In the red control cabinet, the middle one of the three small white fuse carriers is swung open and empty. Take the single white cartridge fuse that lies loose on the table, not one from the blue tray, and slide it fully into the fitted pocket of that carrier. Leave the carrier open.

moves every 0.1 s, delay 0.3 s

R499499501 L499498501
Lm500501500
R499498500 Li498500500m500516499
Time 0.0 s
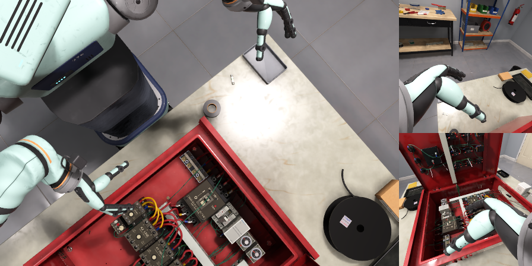C583 R457656238569568524506528404081t513490603i518589604m503590605e370637205 L535630309531565431427469439080t513510603i518411604m503411605e495608397

Li496500500m500537488
Li496500500m501546468
Li497500500m502534464
Lm501515474
hold
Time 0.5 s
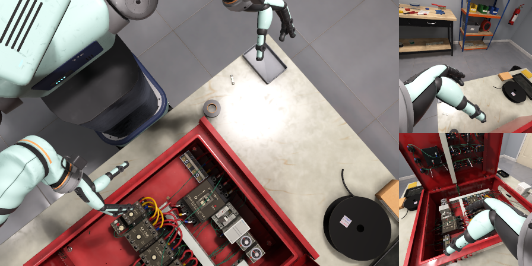C583 R457656238569568524506528404081t513490603i518589604m503590605e370637205 L535630309531565431427469439068t513510603i514411604m504449592e495608397

Lm500502494
Lm500500496
L501505496501503500500t500494501i500505501
L504514489503508501500t500491500i500510498
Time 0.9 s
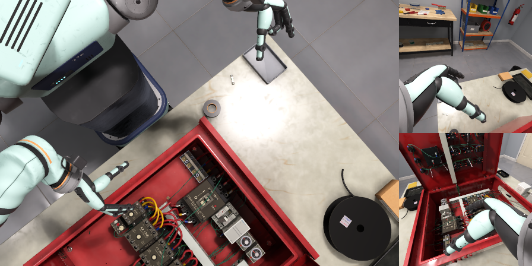C583 R457656238569568524506528404081t513490603i518589604m503590605e370637205 L535629309531565431427469439060t513511603i513411604m505464565e495608397

L507524483505514502500t500488495i500513493
L509533478506518503500t500487488i500513486
L509540477505520503500t500489487i500510489
L508545478504522504500t500490491i500510494
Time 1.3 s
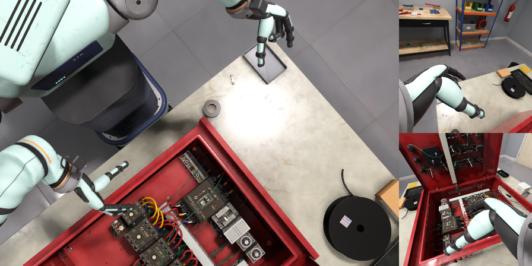C583 R457656238569568524506528404081t513490603i518589604m503590605e370637205 L537636304521569431421471446045t513501603i513423602m505463563e500610395

L506548481503522504500t501490496i501510499
L505550484502521503500t501492499i501505500
L503552488500520503500t501496500i501505500
L501553492498520504500t500499500i500504500e522549502
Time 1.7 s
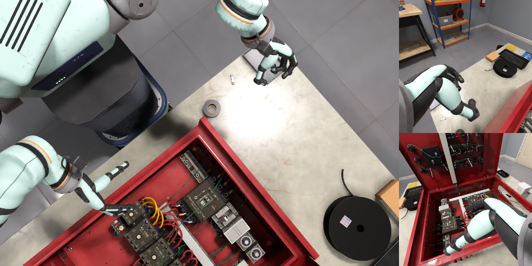C583 R457656238569568524506528404081t513490603i518589604m503590605e370637205 L540659293492575434408468475021t514485591i514439592m505463563e512620391

L499554497497519503500i500503500e518556505
R499499501 L498554502496516502500t500498500e509551510
L498547506495512501500t500496500
L498539508495509500500t500495499i501506498m500500499
